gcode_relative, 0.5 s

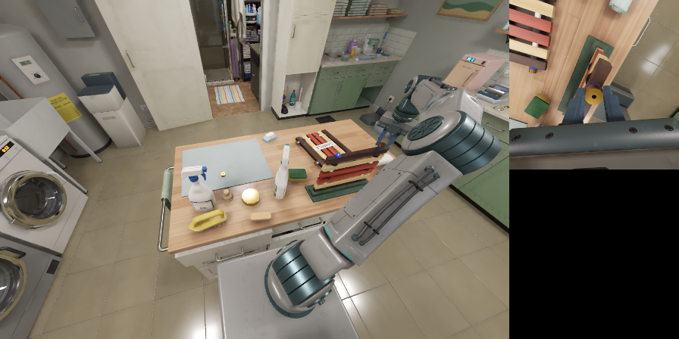R 401 -515 275, 0 0 -100, -86 -51 0, 24. Base. Head -14 48. Camera 0 131 725, 65 -16 -74, -24 -97 0

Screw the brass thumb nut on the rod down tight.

G91 G1 X1.0 Y-0.4 Z-0.3 A0.0 B0.0 C-40.4 S14.4
